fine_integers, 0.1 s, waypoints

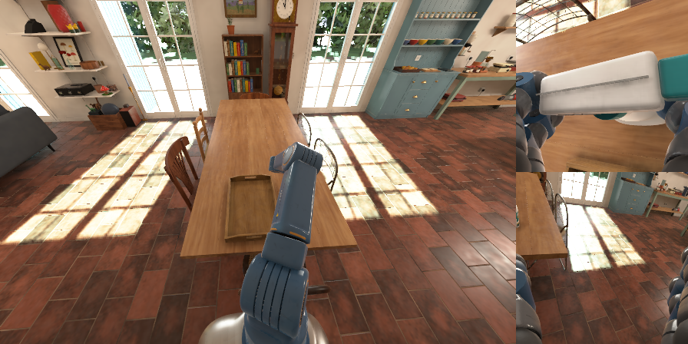R 386 -114 412, 44 90 -7, 89 -42 20, 115, tips 0 -72 116, 15 70 117, -15 70 117. L 273 785 232, 69 35 -64, 5 -90 -43, 70, tips 0 47 116, 15 -47 117, -15 -44 117. Camera -13 84 904, 6 74 -67, 100 -8 0
38607,-11438,41228,-15363,-11858,-16223,11460,0,-7162,11576,1528,7044,11744,-1528,7044,11744,27323,78529,23207,-25037,1631,-10172,6978,0,4675,11597,1488,-4734,11735,-1540,-4393,11740

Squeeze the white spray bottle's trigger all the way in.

38561,-11495,41252,-15357,-11855,-16229,11460,0,-7162,11576,1528,7043,11744,-1528,7043,11744,27252,78557,23581,-25129,1595,-10201,5534,0,2385,10997,1592,-2528,11336,-1537,-2589,11339
